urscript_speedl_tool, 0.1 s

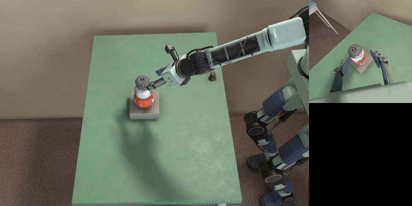R -38 1042 896, -56 73 39, 57 0 82, 74. Camera 2030, -3 80 60, 100 3 0

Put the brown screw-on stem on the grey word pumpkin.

speedl(in_tool([-0.145, 0.199, -0.057, 0.13, -0.82, -0.12]), a=5)
rq_move(118)
